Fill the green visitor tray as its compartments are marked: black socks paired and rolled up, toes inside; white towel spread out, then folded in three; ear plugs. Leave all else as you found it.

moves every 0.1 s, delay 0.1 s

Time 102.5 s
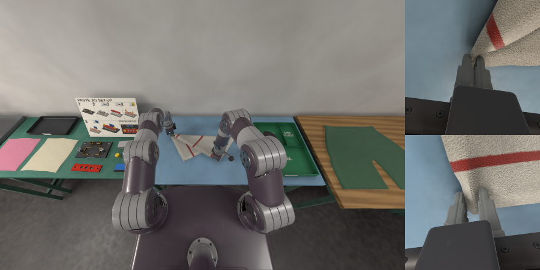C556 R530715353503600506550493586020e533590331 L444710399500600507526507404005e449607343 E500556

R503503502500500499495
R503503502
R503503502500500500500
hold
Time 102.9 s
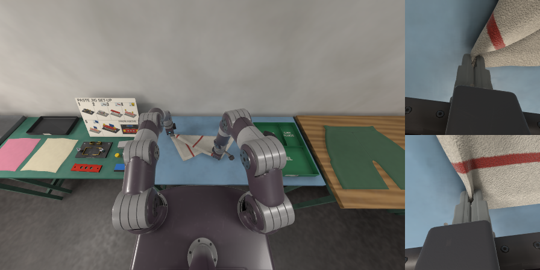C556 R531715354504600506550493586005e533590331 L444710399500600507526507404005e449607343 E500556

L501499500
hold
hold
R506481498499496500500 L502479488499502500500
R510459496498493501500 L503460476498503500500
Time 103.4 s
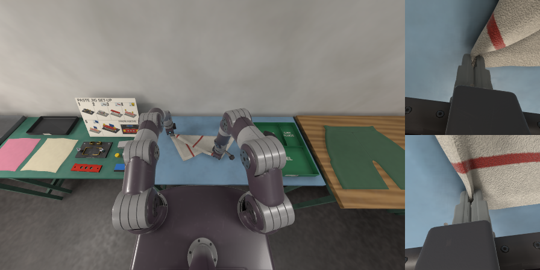C556 R531715355504600506550493586005e534590331 L444710399500600507526507404005e449607343 E500556

R512448494498492501500e511450501 L503451470498504500500e501469495
R511447493497492501500 L503451469497504500500
R510449494497492501500 L503452468498504500500
R510451494497491501500 L503455469497505500500
